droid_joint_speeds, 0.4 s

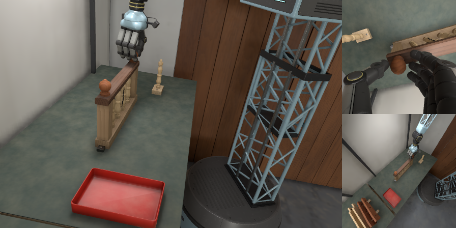R joints 36 55 26 116 -62 24 -10, 605 -135 235, 0 1 -100, 65 76 1, 46, tips 0 -36 176, 30 33 178, 0 34 178, -30 33 178. Torso joints 810. Camera 772 954 571, -28 -83 -49, -96 25 13

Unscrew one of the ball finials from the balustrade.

[-0.32, -0.11, -0.39, 0.01, 0.58, -0.26, 1.50, 0.70, 0.000, 0.000, 0.000, 0.000, 0.000, 0.000, 0.000, 0.000, 0.000, 0.000, 0.000, 0.000, -0.004]
